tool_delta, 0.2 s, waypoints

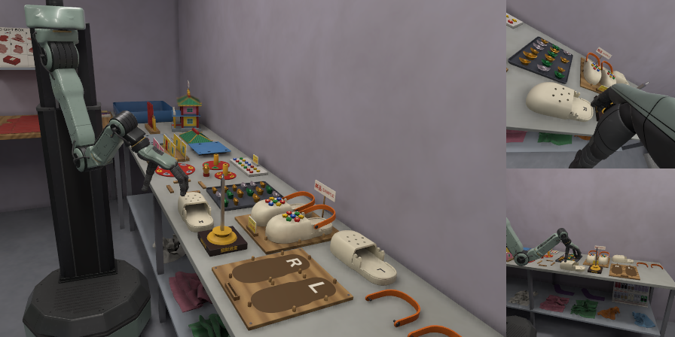R -291 523 1267, 0 100 -1, 100 0 -1, 115, tips 19 -13 148, 27 125 149, 5 126 150, -16 126 145. Base. Camera 667, 1 33 95, 100 -4 0

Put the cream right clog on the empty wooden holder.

R563565527499501469500t500500500i500500500 B500500500
